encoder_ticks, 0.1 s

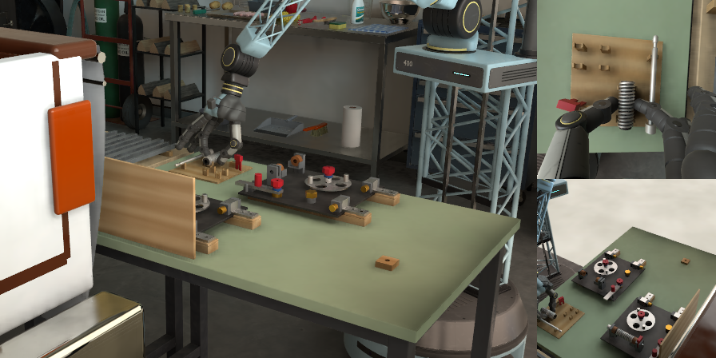R joints -7 60 -37 102 89 38 -20, 773 -217 32, 34 6 -94, 34 -94 7, 23, tips 0 -25 176, 30 106 170, 0 22 178, -30 106 171. Torso joints 572. Base. Camera 1964 1552 674, -59 -75 -32, -79 61 2
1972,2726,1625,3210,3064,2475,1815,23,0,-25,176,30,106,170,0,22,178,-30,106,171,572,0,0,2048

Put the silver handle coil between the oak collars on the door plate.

1971,2721,1623,3212,3060,2476,1818,8,0,-19,174,30,98,174,0,12,175,-30,99,174,572,0,0,2048
